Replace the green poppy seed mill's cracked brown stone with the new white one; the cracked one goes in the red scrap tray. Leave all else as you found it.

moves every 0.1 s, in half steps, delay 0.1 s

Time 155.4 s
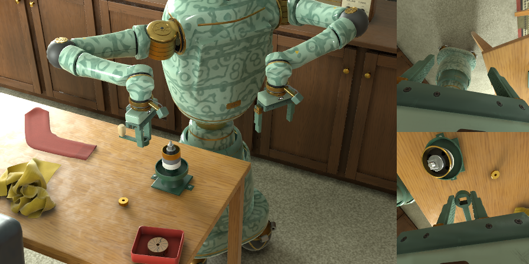C536 R462775619500600500456500410031e400722655 L560784651500600501412500452110e621711686

R578492504500502500500
R550516504
R522516504
R506506502500500498500
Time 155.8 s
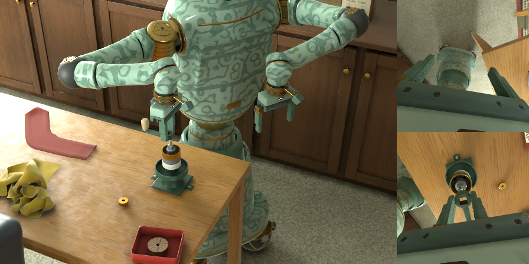C536 R478773620499600500455500411031e409728639 L560784651500600501412500452110e621711686

hold
hold
hold
R502502498
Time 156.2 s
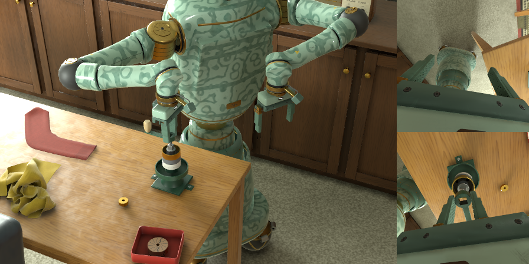C536 R479774620500600500455500411031e410729639 L560784651500600501412500452110e621711686

R502506498
R502510498
R500510500
R500510502
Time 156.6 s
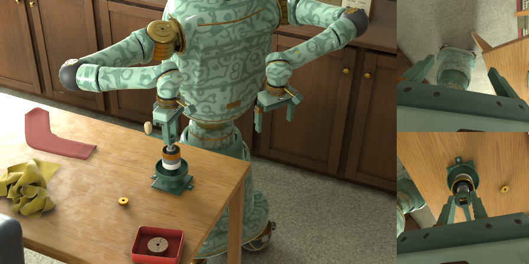C536 R479775619500600500455500411031e410729639 L560784651500600501412500452110e621711686

R498510502
R498510502
R500510500
R502510500
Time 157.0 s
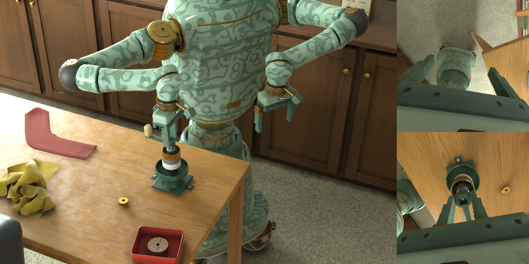C536 R479778619500600500454500411031e410729639 L560784651500600501412500452110e621711686

R500510500
R500498500
hold
hold
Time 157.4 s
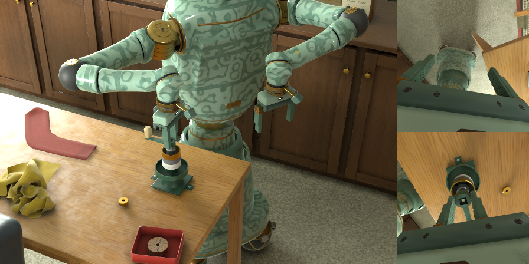C536 R479778619500600500455500411031e410730639 L560784651500600501412500452110e621711686

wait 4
R500500500
hold
R500502500
R500502502
